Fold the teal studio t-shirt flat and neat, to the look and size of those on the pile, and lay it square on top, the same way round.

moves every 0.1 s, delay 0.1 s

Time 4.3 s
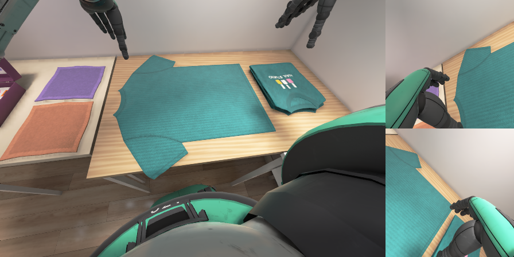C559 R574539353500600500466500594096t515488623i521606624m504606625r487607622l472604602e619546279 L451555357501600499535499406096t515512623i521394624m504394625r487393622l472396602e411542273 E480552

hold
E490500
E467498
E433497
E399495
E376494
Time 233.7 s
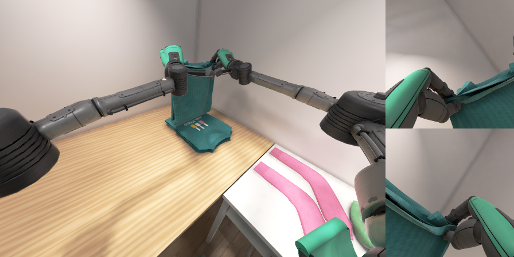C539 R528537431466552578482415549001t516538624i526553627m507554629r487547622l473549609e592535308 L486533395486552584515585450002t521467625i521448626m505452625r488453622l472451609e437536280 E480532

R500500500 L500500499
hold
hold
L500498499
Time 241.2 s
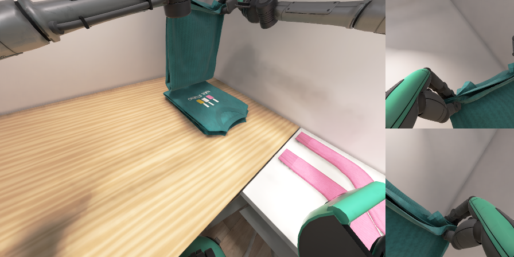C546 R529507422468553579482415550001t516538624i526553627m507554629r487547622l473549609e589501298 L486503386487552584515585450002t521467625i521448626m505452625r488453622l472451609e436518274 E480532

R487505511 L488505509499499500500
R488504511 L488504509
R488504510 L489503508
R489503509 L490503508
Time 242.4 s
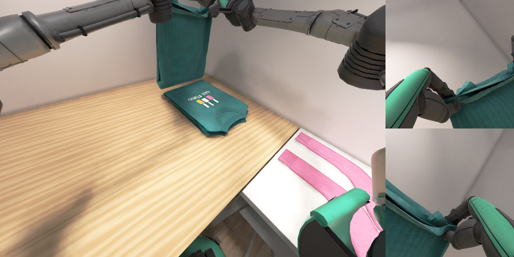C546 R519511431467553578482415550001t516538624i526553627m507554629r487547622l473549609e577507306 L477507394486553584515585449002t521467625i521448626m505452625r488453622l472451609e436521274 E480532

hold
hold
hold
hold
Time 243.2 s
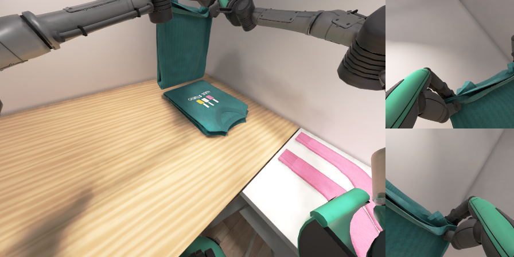C546 R519511431467553578482415550001t516538624i526553627m507554629r487547622l473549609e577507306 L477507394486553584515585449002t521467625i521448626m505452625r488453622l472451609e436521274 E480532

R501502499 L501502499
R501504499 L501504499
R501504499 L502504499
R502504499 L502504498
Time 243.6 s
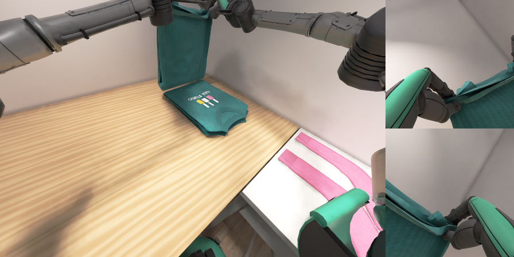C546 R519512431467553578482415550001t516538624i526553627m507554629r487547622l473549609e577507306 L478508394486553584515585449002t521467625i521448626m505452625r488453622l472451609e436521274 E480532

R503504498 L503504497
R503505497 L503504496
R504504497 L503504496
R504504496 L504504496
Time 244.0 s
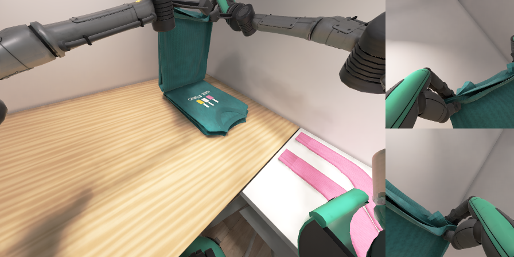C546 R520514430467553578482415550001t516538624i526553627m507554629r487547622l473549609e579508305 L479510393486553584515585449002t521467625i521448626m505452625r488453622l472451609e436522275 E480532

R505504495 L505504495
R507503493 L506504493500499500500e499499500
R508504491500499500500 L507503491e498498499
R509503489 L510502488
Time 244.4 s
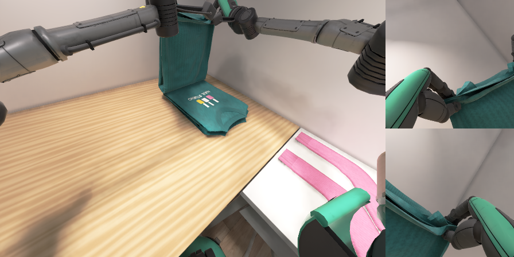C546 R523516428467553578482415549001t516538624i526553627m507554629r487547622l473549609e582508304 L481512390485553584516585449002t521467625i521448626m505452625r488453622l472451609e435523274 E480532

R511502488 L511502487
R511503487 L512504486
R511505487 L512505486
R512506487 L512506486
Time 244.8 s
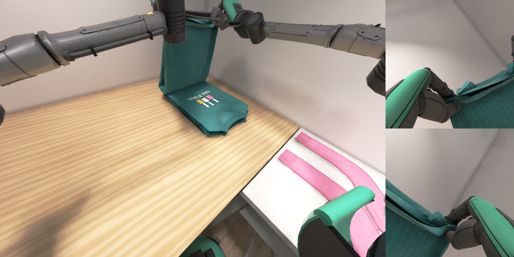C546 R527517423466552578481415549001t516538624i526553627m507554629r487547622l473549609e589508301 L486514385485553584516585449002t521467625i521448626m505452625r488453622l472451609e435523275 E480532

R513506486500499500500 L513506485500499500500
R514506485 L515506484
R514507484 L516507483e502500500
R515508484 L515508483e501500500
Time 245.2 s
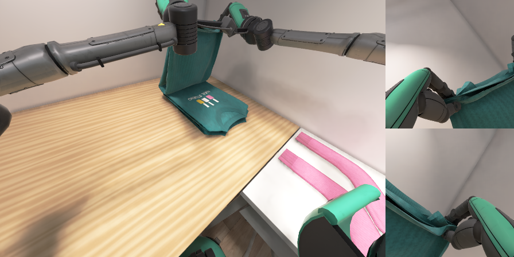C546 R532520417466552578481415549001t517538624i526553627m507554629r487547622l473549609e597509297 L491517379485553584516585449002t521467625i521448626m505452625r488453622l472451609e435525275 E480532

R514508484 L514509483e502501501
R514510485499499500500 L514511483
R513510485 L514510484500499500500
R513510486 L514510485e506498501
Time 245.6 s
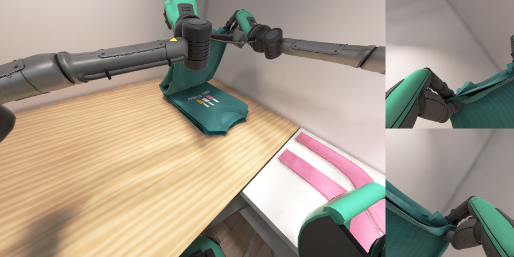C546 R538524411465553577481415549001t517538624i526553627m507554629r487547622l473549609e604512291 L497521373484553584516585450002t521467625i521448626m505452625r488453622l472451609e435526275 E480532

R512510486 L514511485499499500500e506497501
R512511487e515517488 L513511486e506499501
R512512487499499499500 L512513486
R512512488 L511512488
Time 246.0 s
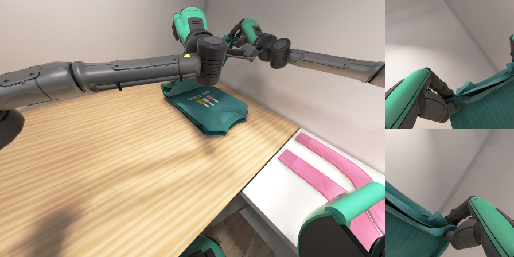C546 R543529405465553577480415549001t517538624i526553627m507554629r487547622l473549609e611517287 L503526367484553583517584449002t521467625i521448626m505452625r488453622l472451609e438526276 E480532

R510511488 L511512488
R509511489 L510512488499499500500
R509511490 L510511488
R509511490 L509511490
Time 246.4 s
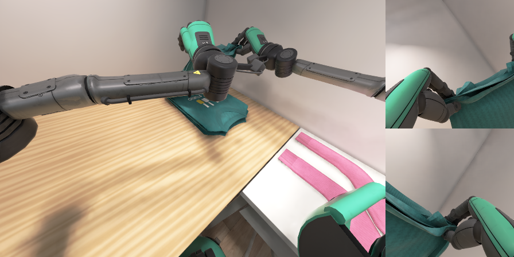C546 R547534401465554577479416550001t517538624i526553627m507554629r487547622l473549609e615523282 L507531362483554582517584449002t521467625i521448626m505452625r488453622l472451609e440528276 E480532

R509510491 L508511491
R507509492499499500500 L508510491
R506508493 L507508492
L504505495
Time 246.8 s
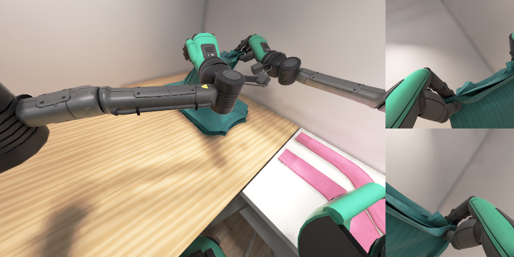C546 R551538397464554576479416550001t517538624i526553627m507554629r487547622l473549609e618527278 L511535358483554582517584448002t521467625i521448626m505452625r488453622l472451609e442531276 E480532

Le501497500
R500499500
hold
hold
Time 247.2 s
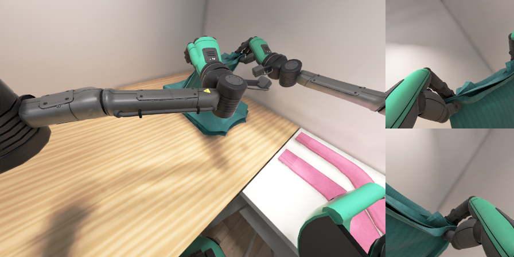C546 R551539397464555576479416550001t517538624i526553627m507554629r487547622l473549609e619528277 L511537358483554582517584448002t521467625i521448626m505452625r488453622l472451609e442530277 E480532

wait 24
R502503497 L502503497500500499500
R505507494499499500500 L505507494499499499500
R507510493499499499500 L508511492
R508511492499499499500 L509512491498499500500
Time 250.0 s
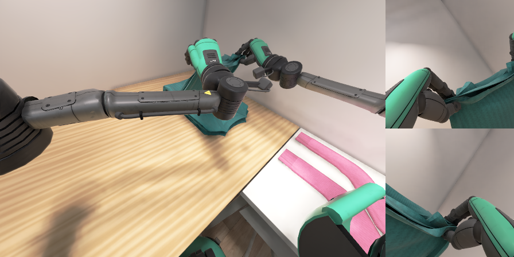C546 R552541396464555575479416551001t517538624i526553627m507554629r487547622l473549609e620529276 L512538357483555582518583448002t521467625i521448626m505452625r488453622l472451609e443531277 E480532

R508513491498499499500 L508514491
R509515490498499499500 L508515490498499499500
R509516490498498499500 L510517489498499499500
R510517490498498499500 L510518489498499499500
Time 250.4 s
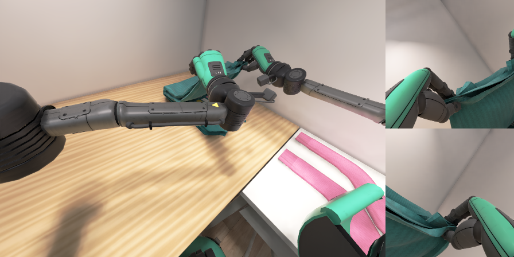C546 R555546392464557574477418552001t517538624i526553627m507554629r487547622l473549609e622533272 L515544353482557580519582446002t521467625i521448626m505452625r488453622l472451609e446534277 E480532

R510517490498498499500e504505490 L510519490498499499500e508518499
R509518490498499499500e504503490 L510519490497499499500e509521499
R509520490497499499500e504502491 L509520490497500499500e508522498
R508519491497499499500e503504491 L509521490497500499500e507522497
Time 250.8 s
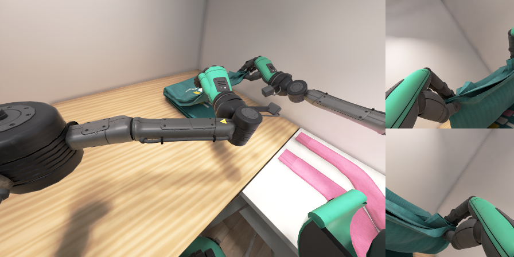C546 R559554388463560571474420554001t517538624i526553627m507554629r487547622l473549609e624536268 L520552349482560578521580444002t521467625i521448626m505452625r488453622l472451609e450541277 E480532

R508518492497500499500 L508520491497500499500e507520496
R508518492497500498500 L508520491496500499500e508520496
R508518492496500498500 L507519492497500499500e507521495
R507518493 L507519493497500499500
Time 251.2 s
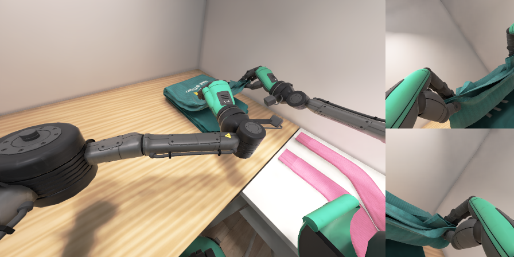C546 R563562384464563568473423557001t517538624i526553627m507554629r487547622l473549609e625537264 L523560345483563575522577440002t521467625i521448626m505452625r488453622l472451609e453549275 E480532

R505516494497500499500 L506517494497500499500
R505515495497500499500e501498497 L505516494497500499500e506514495
R504513495e501496498 L504514495498500499500e505516494
R504511496498500499500 L504512496498500499500e505514495
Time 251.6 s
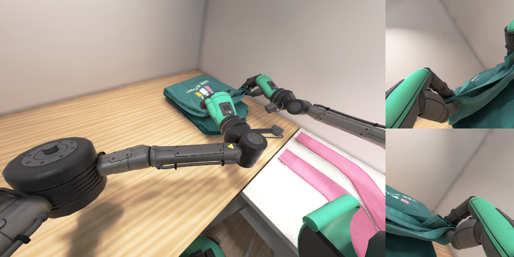C546 R565569382465567566471426560001t517538624i526553626m507554629r487547622l473549609e626538262 L526568342484567573523574437002t521467625i521448626m505452625r488453622l472451609e455556273 E480532

R503506498 L502507497e503508497
hold
hold
R500500499
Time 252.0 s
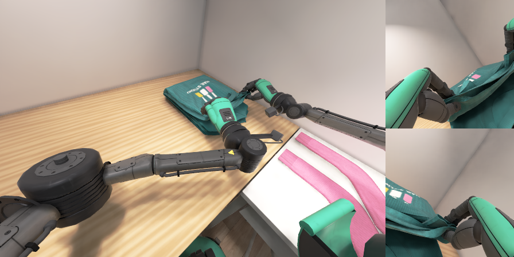C546 R566572381465568564471427562001t517538624i526553626m507554629r487547622l473549609e626538262 L527571341484568572524573436002t521467625i521448626m505452625r488453622l472451609e456560272 E480532

hold
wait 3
R501500500
hold
hold
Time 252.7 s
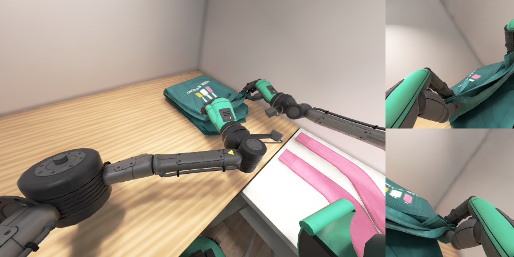C546 R567572381465568564471427562001t517538624i526553626m507554629r487547622l473549609e626538262 L527571341484568572524573436002t521467625i521448626m505452625r488453622l472451609e456560272 E480532

hold
R500499500
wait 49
R501502499 L501502499
R501503498 L501504499
R502505497 L502507498499501500500
R502506497 L502508497e500510496
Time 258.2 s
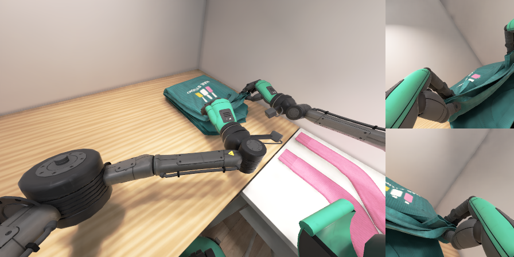C546 R567573381465568564471427562001t516538624i526553626m507554629r487547622l473549609e626538262 L527572341484568572524573436002t521467625i521448626m505452625r488453622l472451609e457560272 E480532

R503507497499500499500 L501509496499501500500e500513495
R503507497 L501509497500501500500e499512495
R502506496 L501509497500501500500e499508496
R502507496 L502508497500501500500
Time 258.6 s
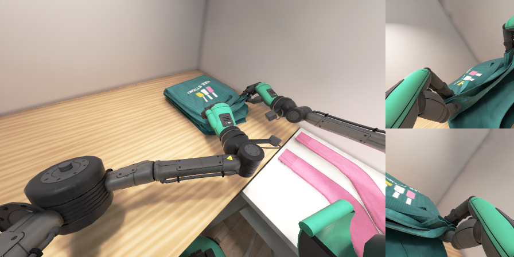C546 R568576379466569564470428562001t516537624i526553626m507554629r487547622l473549609e626538261 L528576340485569571523572435002t521467625i521448626m505452625r488453622l472451609e457564270 E480532

R502506497499500500500 L502507497499501499500
R502505498 L501506498
L500504499
hold
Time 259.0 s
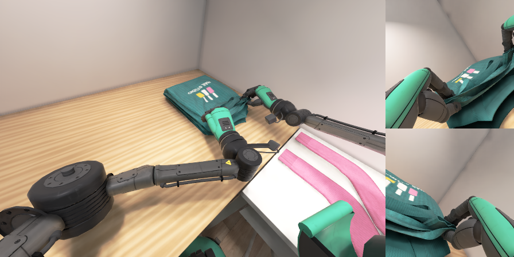C546 R568578378466569563470428562001t516537624i526553626m507554629r487547622l473549609e626538260 L528579339487569571523572434002t521467625i521448626m505451625r488453622l472451609e457566269 E480532

R501501500
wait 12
Rt502527488i493484493m498486492r500501500l499501500 Lt497471489i498517493m499507497r500498500l500498500
Rt500512495i494495497m498496495r500507500l499506501 Lt496484494i500504497m499497499r499490501l498493501
R500500500t499494499i498509499m497510496r499517500l498519501 L500500500t494502499i499488500m499484500r499478502l499482501
